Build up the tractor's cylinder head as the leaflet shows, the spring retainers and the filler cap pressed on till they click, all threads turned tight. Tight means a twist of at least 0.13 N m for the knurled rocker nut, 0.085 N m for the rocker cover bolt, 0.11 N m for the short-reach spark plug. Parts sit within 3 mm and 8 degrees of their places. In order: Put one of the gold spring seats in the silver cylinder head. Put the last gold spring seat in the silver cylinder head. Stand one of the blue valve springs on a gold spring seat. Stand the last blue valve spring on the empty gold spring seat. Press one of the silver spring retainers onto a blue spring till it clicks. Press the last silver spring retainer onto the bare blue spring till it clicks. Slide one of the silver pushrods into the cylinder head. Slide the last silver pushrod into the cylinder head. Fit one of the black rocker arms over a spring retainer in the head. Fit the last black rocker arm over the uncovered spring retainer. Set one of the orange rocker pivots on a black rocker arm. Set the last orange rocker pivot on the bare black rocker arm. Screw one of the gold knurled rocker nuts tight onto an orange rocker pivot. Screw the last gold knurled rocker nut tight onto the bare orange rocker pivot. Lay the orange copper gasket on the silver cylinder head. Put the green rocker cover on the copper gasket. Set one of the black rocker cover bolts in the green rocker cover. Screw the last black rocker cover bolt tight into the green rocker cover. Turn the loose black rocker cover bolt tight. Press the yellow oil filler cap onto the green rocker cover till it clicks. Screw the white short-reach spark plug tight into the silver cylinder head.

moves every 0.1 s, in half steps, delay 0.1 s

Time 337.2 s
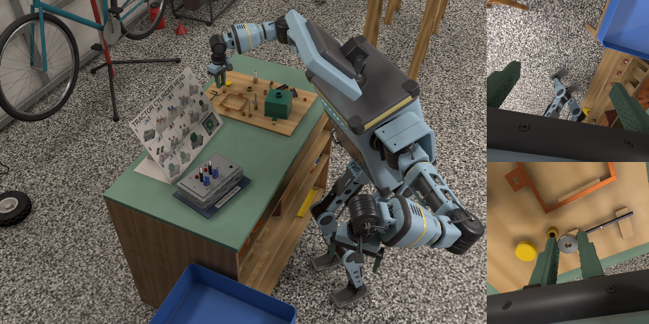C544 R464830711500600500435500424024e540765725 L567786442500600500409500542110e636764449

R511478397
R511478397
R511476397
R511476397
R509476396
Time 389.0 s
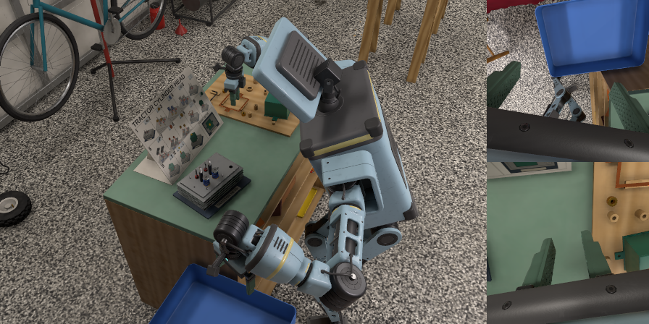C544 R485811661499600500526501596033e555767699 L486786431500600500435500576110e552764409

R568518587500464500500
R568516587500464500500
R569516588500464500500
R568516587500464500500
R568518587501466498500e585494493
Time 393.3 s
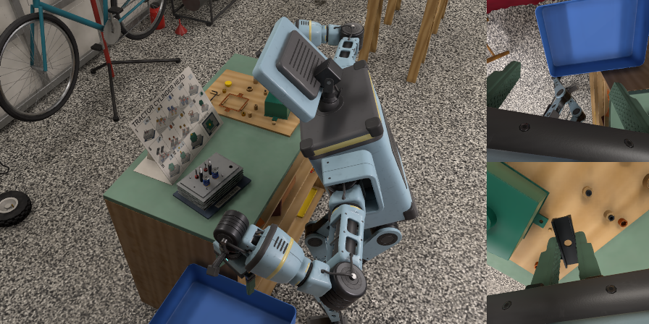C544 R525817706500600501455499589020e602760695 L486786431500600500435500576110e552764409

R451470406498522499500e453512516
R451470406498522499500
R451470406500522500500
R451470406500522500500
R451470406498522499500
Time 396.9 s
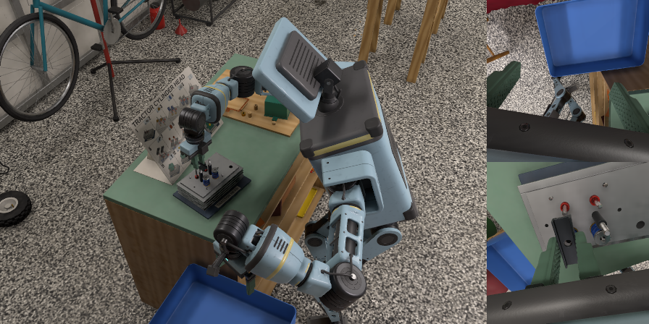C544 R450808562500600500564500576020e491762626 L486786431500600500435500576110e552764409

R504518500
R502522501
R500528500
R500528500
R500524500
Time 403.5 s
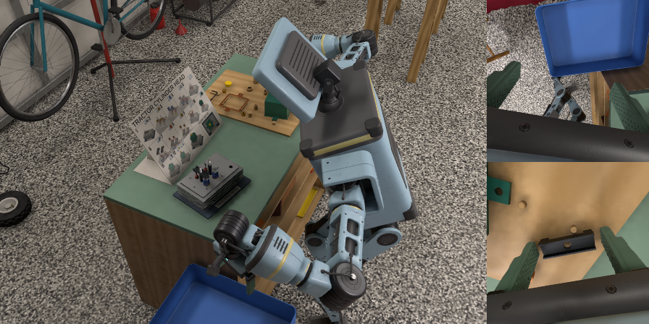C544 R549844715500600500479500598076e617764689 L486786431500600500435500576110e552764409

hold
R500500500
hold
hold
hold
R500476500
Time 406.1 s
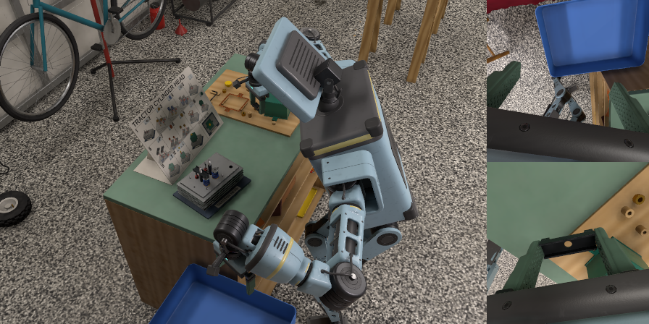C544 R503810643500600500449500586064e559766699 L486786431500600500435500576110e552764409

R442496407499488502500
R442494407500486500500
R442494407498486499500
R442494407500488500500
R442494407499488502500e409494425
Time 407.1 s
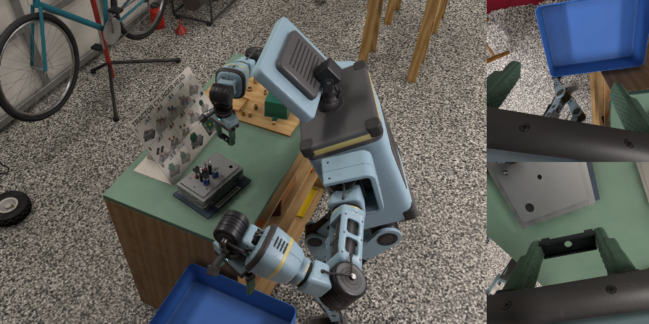C544 R472808593501600501431500572064e505765664 L486786431500600500435500576110e552764409

R443492409499488502500e456492409
R451496422499490502500e467494419
R458496434499492502500e476492429
R473510459499494502500
R487520481
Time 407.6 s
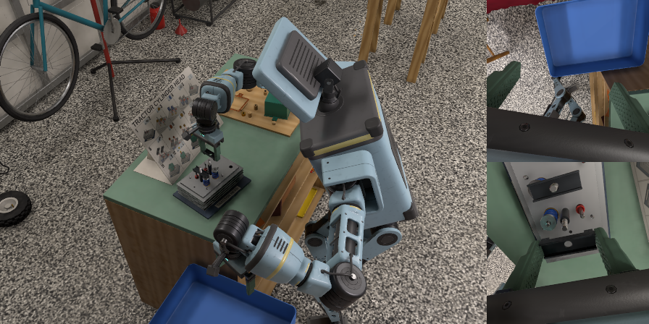C544 R459807571500600500425500566064e494763641 L486786431500600500435500576110e552764409

R495514496
hold
hold
hold
R499500502500498500500
R499504502
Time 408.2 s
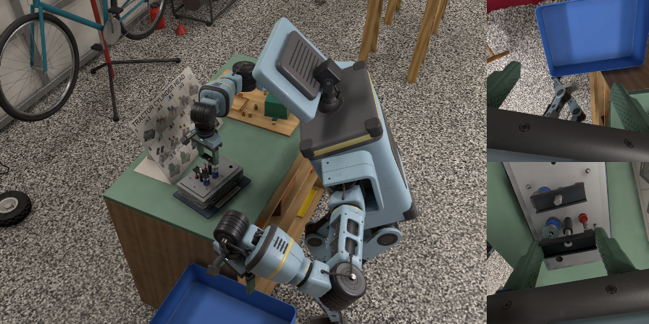C544 R458809570500600500424500565064e493764638 L486786431500600500435500576110e552764409

R500512500
R500520500
R500526500
R500528500
R500524500
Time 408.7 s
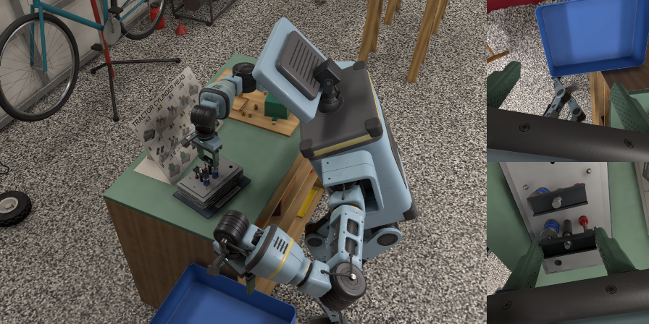C544 R458814570500600500424500564064e493768639 L486786431500600500435500576110e552764409

R500516500
R500510500
R500504500
hold
hold
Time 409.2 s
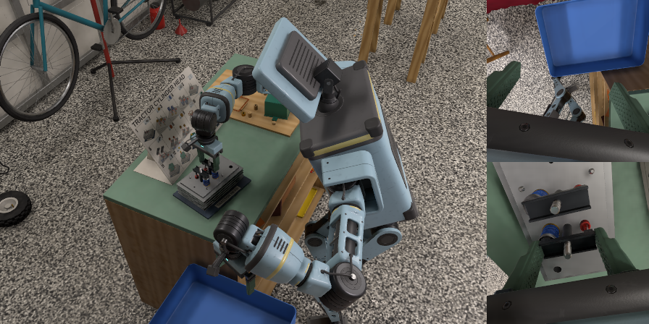C544 R458817570500600500424500564064e493769639 L486786431500600500435500576110e552764409

R500500500500500500510
hold
hold
hold
R500488500
R500466500
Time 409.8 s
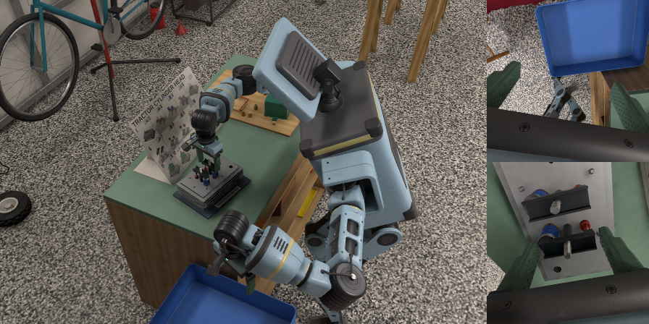C544 R458817570500600500424500564074e493769639 L486786431500600500435500576110e552764409

R500452500500500500460
R502452501500500500460
R506470511500498500460
R511490529500496500472e510490531
R520506556499494497500
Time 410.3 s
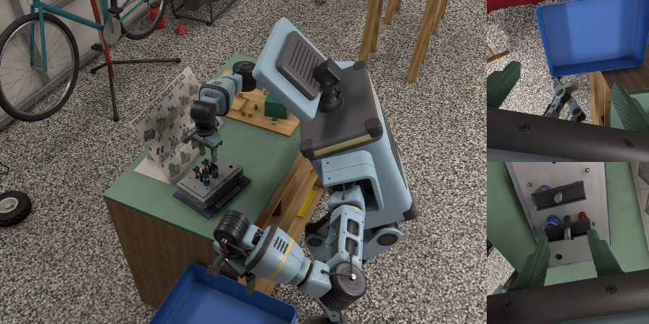C544 R459807571499600500423499564040e493764639 L486786431500600500435500576110e552764409

R530512578501494498500
R537518595500492500500
R539516600500490500500
R539518600500492500500e556508592
R539516600500492500500
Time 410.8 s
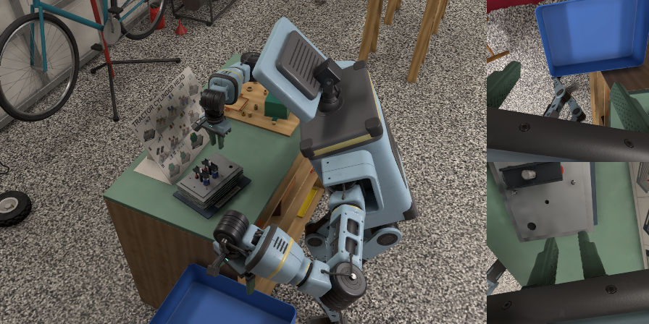C544 R467810592500600500419500559026e502767660 L486786431500600500435500576110e552764409

R539516600501490498500
R539518600501490498500
R538516602500492500500
R540516603500492500500
R541516601501490498500
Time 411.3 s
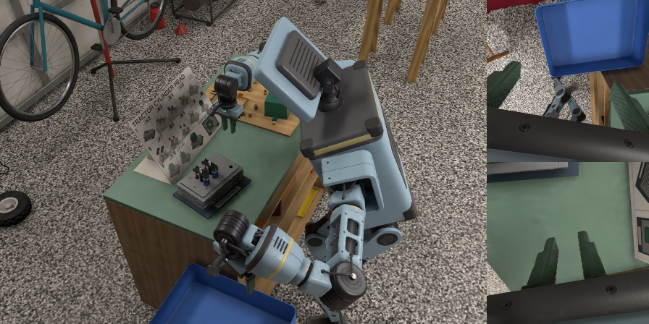C544 R478815622499600499414500551026e526769686 L486786431500600500435500576110e552764409

R541518601501490498500
R539518600500492500500
R538516602500492500500
R538516602500490500500
R539516600500490500500
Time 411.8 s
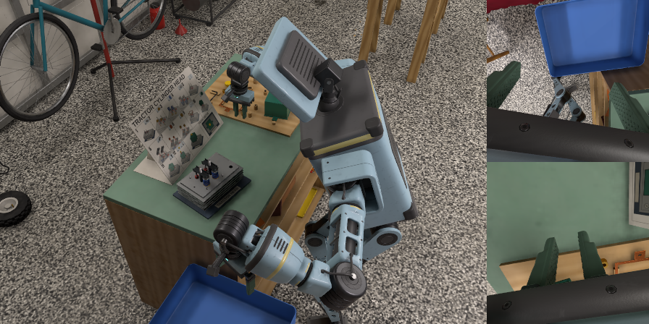C544 R488819646500600499410500544026e547769696 L486786431500600500435500576110e552764409

R540516603503492499500
R538516602503492499500
R539518600500490500500
R541518601500490500500
R539516600500492500500e565488502
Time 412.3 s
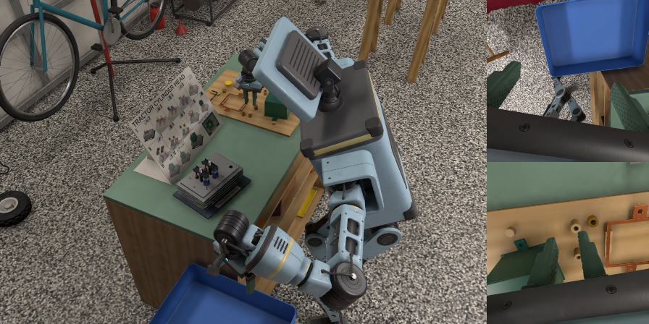C544 R499824674500600500407500536026e571766701 L486786431500600500435500576110e552764409

R539516600500492500500e556494498
R538516602502490501500e553496496
R538516602502490501500
R541518601500490500500
R541518601500492500500
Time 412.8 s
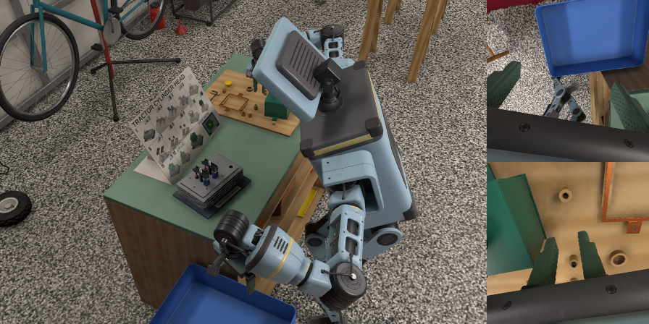C544 R511829704500600500404500527026e588763699 L486786431500600500435500576110e552764409

R538516602502492501500
R539516600502490501500
R537516595500490500500
R534514584501492498500
R522516561502494501500e492510503
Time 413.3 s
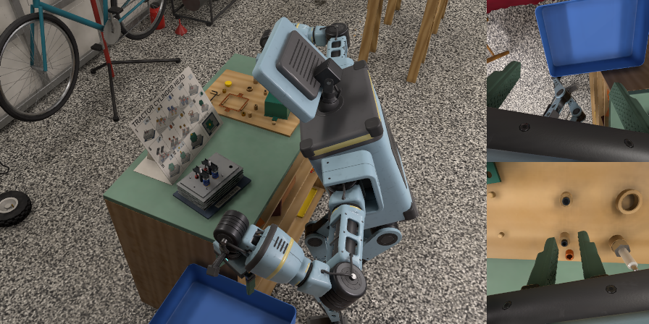C544 R520833728500600499402500520026e590762699 L486786431500600500435500576110e552764409

R513522535
R507522514
R503512504501500498500
hold
hold
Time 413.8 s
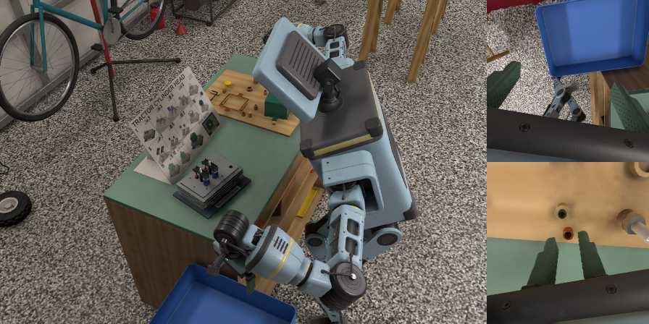C544 R524837737500600500402500518026e589763699 L486786431500600500435500576110e552764409

hold
R498512499
R498524499
R500528500
R502524501
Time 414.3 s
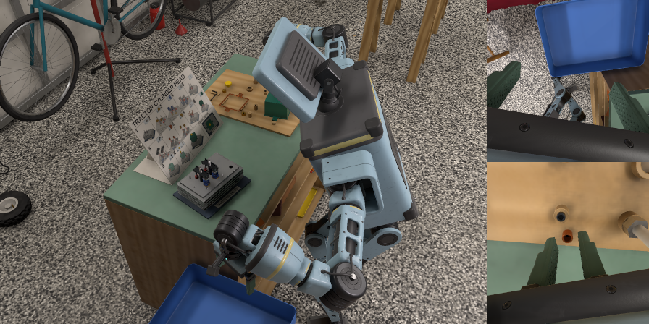C544 R523841736500600500402500518026e587763699 L486786431500600500435500576110e552764409

R500514500
R500506500
hold
R500500500500500500480
hold
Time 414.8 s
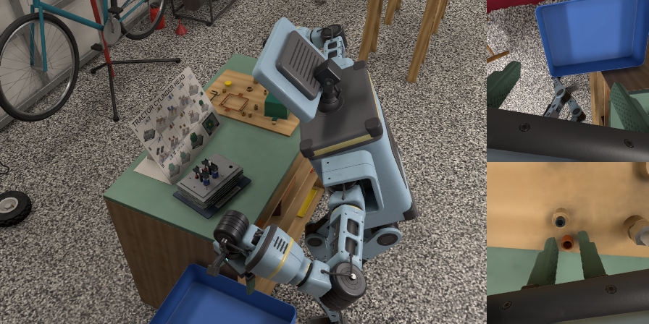C544 R524843736500600500402500518026e587764700 L486786431500600500435500576110e552764409

hold
hold
hold
hold
R500478500
R500454496
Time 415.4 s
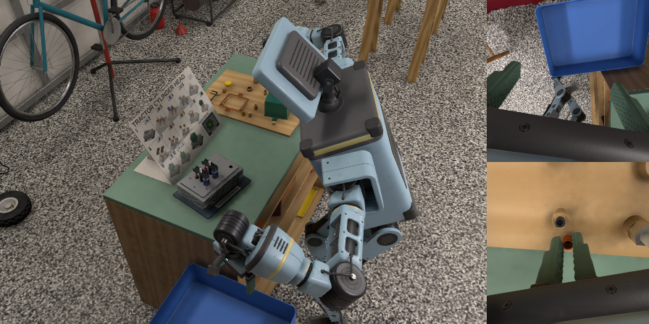C544 R524843736500600500402500518013e587763699 L486786431500600500435500576110e552764409

R494428484500498500500
R489414473500494500500
R480414453500490500500
R473426434500488500500e507502499
R467442420498488499500
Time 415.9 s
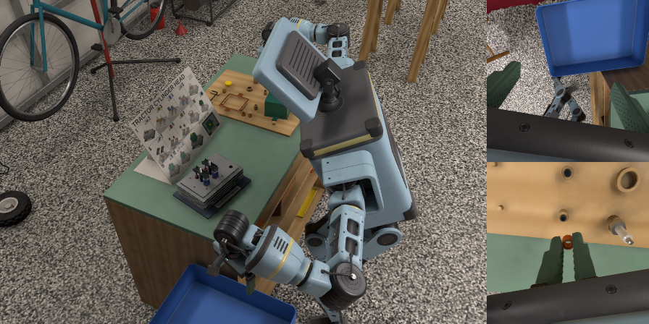C544 R521825731500600500401500514013e591761699 L486786431500600500435500576110e552764409

R464456412498486499500
R460466406498484499500
R459470404500482500500
R461472404500484500500
R461470404498484499500
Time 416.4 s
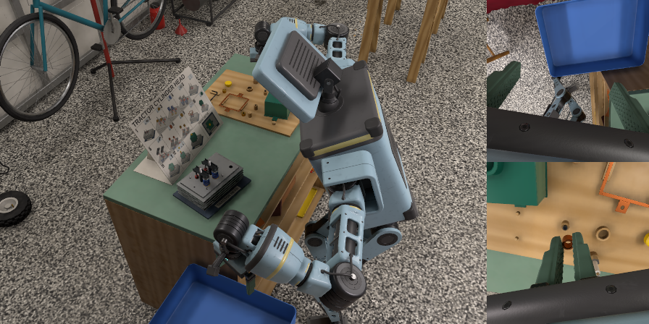C544 R510812704500600501400500498013e586762700 L486786431500600500435500576110e552764409

R461470404498484499500
R461470404498484499500
R459470404500484500500
R460472406499484502500
R461474404498484499500
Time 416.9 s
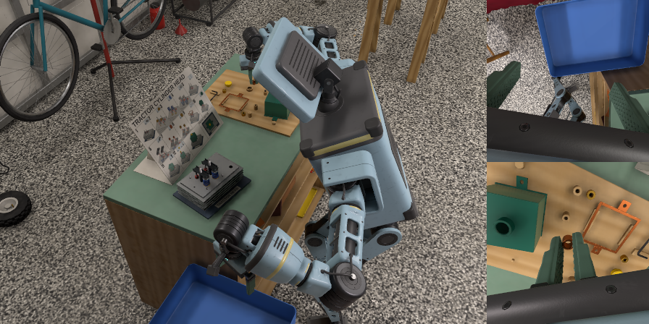C544 R501804681500600501401500485013e574764701 L486786431500600500435500576110e552764409

R462476403498484499500e416504491
R459480404500482500500e412498485
R458482401500482500500e410498480
R458486401500484500500e403496470
R460488402500484500500
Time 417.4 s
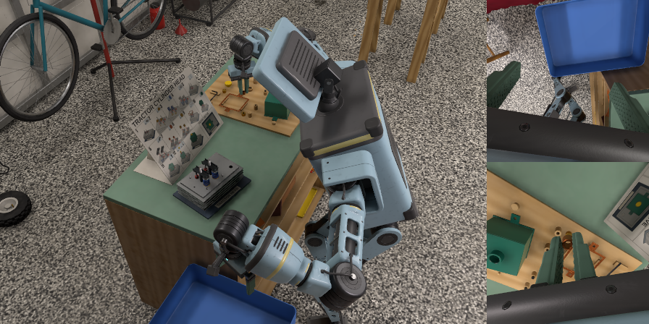C544 R489798652500600500405500468013e546764696 L486786431500600500435500576110e552764409

R460492402500482500500
R458494401497482501500
R458496401497484501500e416488448
R458500401500484500500e422476444
R460502402500484500500
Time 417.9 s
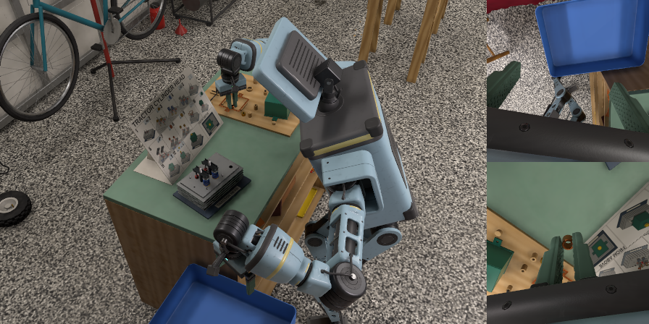C544 R479796629500600500411500455013e526763685 L486786431500600500435500576110e552764409

R460506402499484502500
R458510401499482502500
R460508402500482500500
R458506401500484500500e441494417
R458506401499484502500e448492414
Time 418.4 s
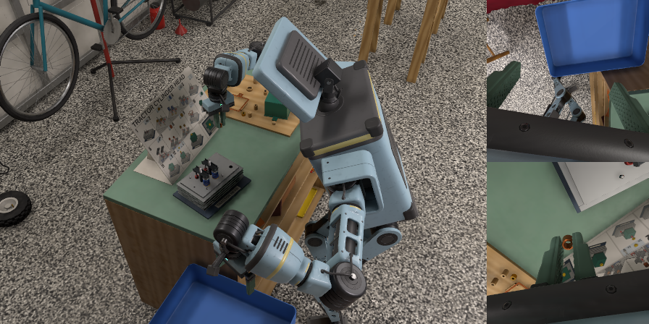C544 R467798599501600500420501440013e503761661 L486786431500600500435500576110e552764409

R458506401499482502500e454494410
R460508402499482502500e461496409
R460508402499484502500e465496404
R461510404500484500500e472498403
R466514418500486500500
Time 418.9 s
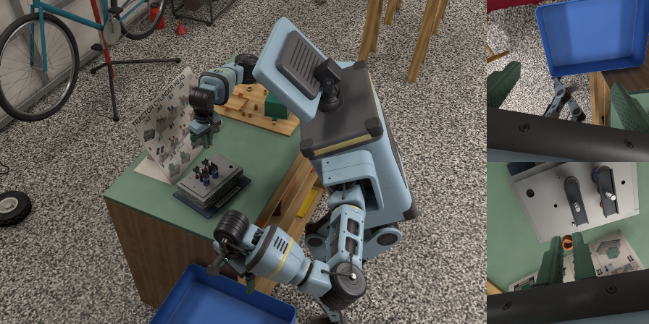C544 R457800575500600500429500430013e494760641 L486786431500600500435500576110e552764409

R474518437499490502500
R484528464499494502500
R493532486
R499524497
hold
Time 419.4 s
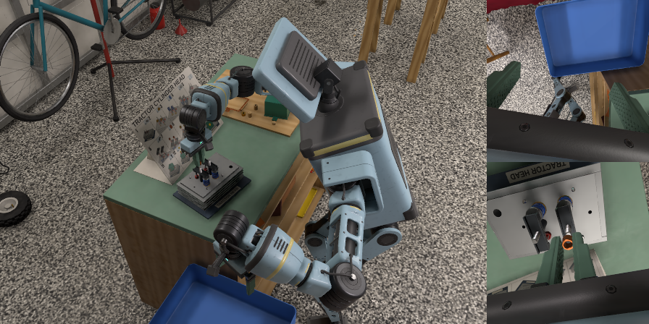C544 R451806561500600500435500424013e491762626 L486786431500600500435500576110e552764409

hold
hold
R500502500
R498506499
R500512500
R502518501
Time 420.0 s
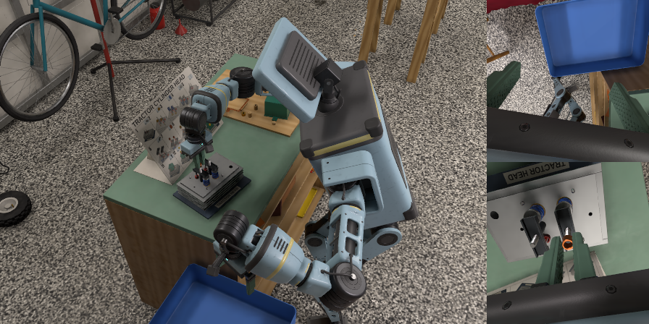C544 R451808561500600500435500424013e491763626 L486786431500600500435500576110e552764409

R502524501
R500526500
R500522500
R500516500
hold
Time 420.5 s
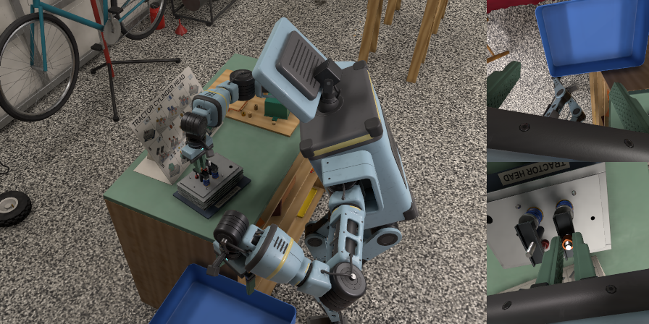C544 R451813561500600500435500424013e491766627 L486786431500600500435500576110e552764409

hold
hold
R500500500500500500510
hold
hold
